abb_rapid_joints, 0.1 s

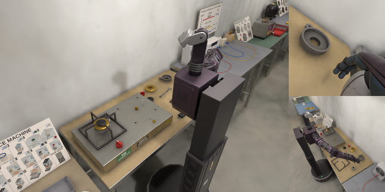R joints 81 73 -125 63 114 -14 -5, 464 -553 82, 0 1 -100, 96 -27 0, 54, tips 13 6 105, 20 73 106, 5 72 105, -8 34 56, -18 33 50. Torso joints 743. Base. Camera -375 757 1030, 56 -56 -61, -70 -71 0
MoveAbsJ [80.8,73.5,-125.0,63.2,114.4,-13.5,-4.6], vmax, fine, tool0;
g_MoveTo 53.9;
Set_thumb [13.0,6.0,104.5];
Set_index [19.8,72.7,105.5];
Set_middle [5.5,72.2,105.1];
Set_ring [-8.0,33.6,55.5];
Set_little [-18.0,32.8,50.3];
Set_torso [743.3];
Set_base [0.0,0.0,0.0];

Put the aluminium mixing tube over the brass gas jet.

MoveAbsJ [81.7,76.4,-125.5,65.8,112.6,-13.2,-4.3], vmax, fine, tool0;
g_MoveTo 54.3;
Set_thumb [13.1,5.7,104.5];
Set_index [19.9,73.2,105.5];
Set_middle [5.5,72.1,105.1];
Set_ring [-8.0,33.4,56.1];
Set_little [-17.0,32.9,50.2];
Set_base [-0.1,-0.1,0.0];
